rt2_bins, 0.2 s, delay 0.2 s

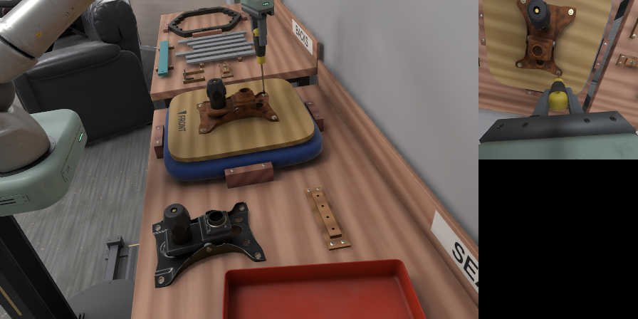R 651 310 257, 0 0 -100, -28 96 0, 31. Base. Camera 492 -770 624, 4 81 -58, 99 -13 -11

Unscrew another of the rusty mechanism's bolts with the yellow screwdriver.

0 128 128 128 127 128 220 205 128 128 128
